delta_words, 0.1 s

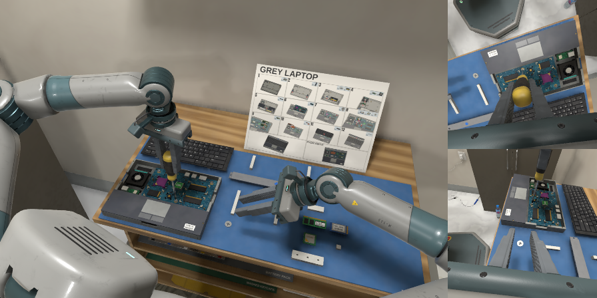R 47 756 521, -76 61 21, 27 1 96, 32. L -149 694 611, 0 100 0, -91 0 43, 29. Base. Camera 1696, 0 72 70, 100 0 0

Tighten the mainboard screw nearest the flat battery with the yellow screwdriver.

R right 0 L left 1 away 1 ccw 37 close 9 B500500500
